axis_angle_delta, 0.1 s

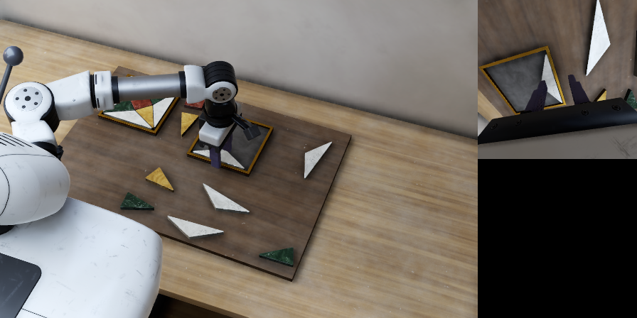R 725 -91 62, 1 0 -100, -99 10 -1, 43. Base. Camera -225 -464 1279, 60 21 -77, 34 -94 1

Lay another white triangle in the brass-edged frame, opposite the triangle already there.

position: -5.6 -2.1 -0.7; rotation: 0.04 0.11 -0.99 6.8; gripper: 4.9
base: 0.0 0.0 0.0
